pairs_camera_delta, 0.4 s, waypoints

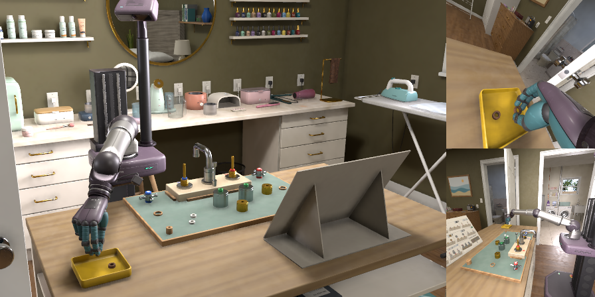R -334 266 1271, 2 99 13, -22 13 -97, 12, tips 15 33 125, 23 61 126, 6 60 125, -10 43 56, -22 42 51. Base. Camera 674, 1 -96 -28

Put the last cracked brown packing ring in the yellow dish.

position x=-8 y=+12 z=-1 rotation rx=-3.2 ry=+0.4 rz=+0.4 grip=-12 thumb thumb_x=+1 thumb_y=+9 thumb_z=-3 index index_x=-1 index_y=-5 index_z=-1 middle middle_x=+0 middle_y=-4 middle_z=-2 ring ring_x=+0 ring_y=+0 ring_z=+0 little little_x=+0 little_y=+0 little_z=+0
